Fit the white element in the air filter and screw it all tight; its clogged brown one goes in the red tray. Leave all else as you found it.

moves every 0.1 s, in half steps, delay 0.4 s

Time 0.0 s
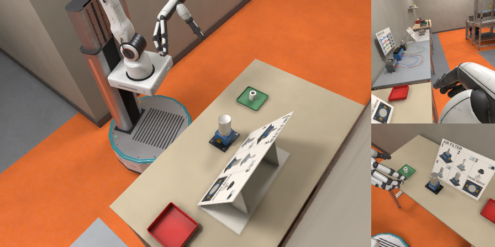C552 R479670480534572439414498450136t521485675i530648677m506649678r482650673l460647646e389647570

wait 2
Ri501500500m501500500r500485502l500497502
Ri503500500m502500500r501441491l502469509
Rm503500500r502417458l509424494
Ri502501500r503432425l510415454
Rr502471436l506448436
Ri501500500r501495468l501487452
Rr501500493l500502483
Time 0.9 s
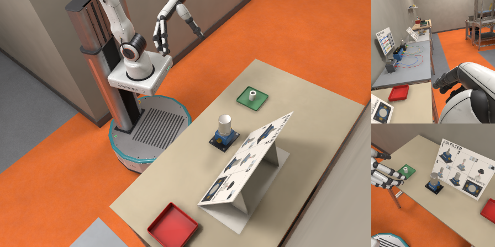C552 R479670480534572439414498450136t521485675i532648677m507649678r483605669l462624654e389647570

Rr501500497l501501496
Rl501500497
Rl501500497e497494501
Re497488501
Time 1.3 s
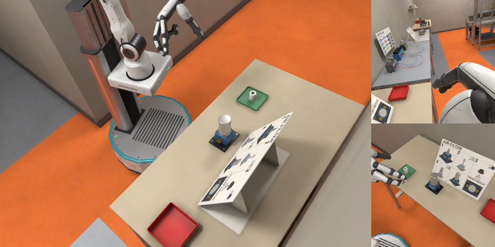C552 R479670480534572439414498450136t521484675i533647677m509649678r485557596l469554590e389647570

R498502499l500501498e496482502
Re496476502
Re496472502
Re496468502
Re496464502
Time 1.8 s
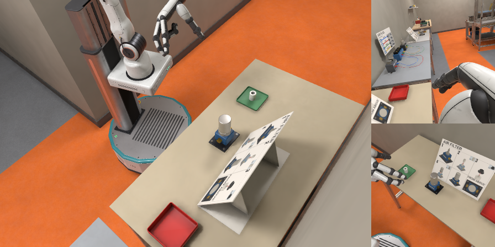C552 R480670480534572439414498450136t521484675i534647678m509649678r486557593l470554586e389645571

Re497460501
Re497460501
Re497460501
Re497460501
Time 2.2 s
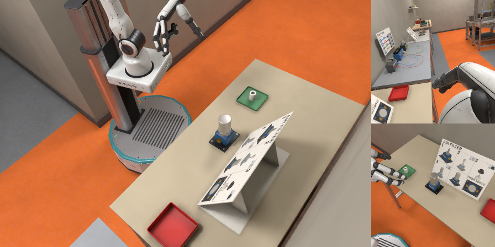C552 R479670480534572439414498450136t521484675i534647678m509649678r486557593l470555585e388640571

Re500460500
R497498501e500460500
Re500458500
Re501458498
